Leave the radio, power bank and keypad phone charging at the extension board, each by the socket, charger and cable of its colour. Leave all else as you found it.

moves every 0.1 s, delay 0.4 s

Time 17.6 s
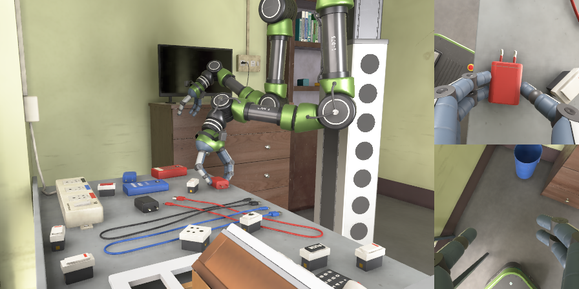C509 R465526645456587521553506585082t500450645i512549646m488549646e560516600 L500566492518593466412500453035t500524644i512472646m488472646e584515484

L501482500
L500483500
L501487500
hold
hold
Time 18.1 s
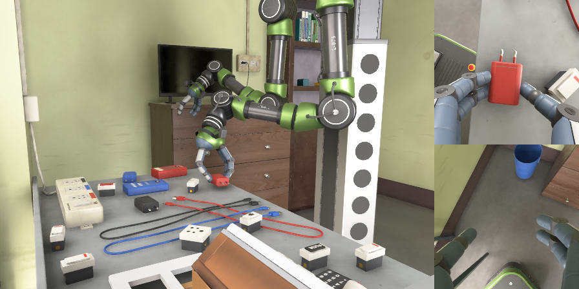C509 R465526645456587521553506585082t500450645i512549646m488549646e560516600 L500564492518593466412500453034t500524643i512472646m488472646e584515484

hold
hold
L496497497500498503500
L490493493500496508500
L481488486500491515500t500459476
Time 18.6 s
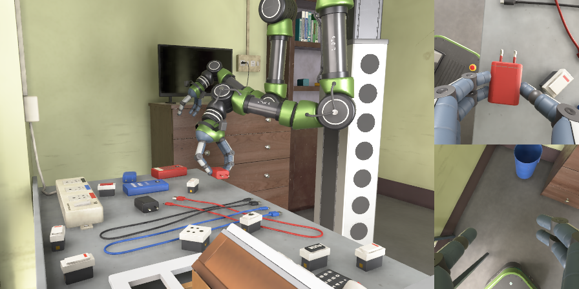C509 R465526645456587521553506585082t500450645i512549646m488549646e560516600 L500559492518593466412500453034t500524643i512472646m488472646e584515484

L473484480500487523500
L465480474502483530500
L458478470504480535500
L454478467507478536500
L451479465509477537500
L448480463511476536500
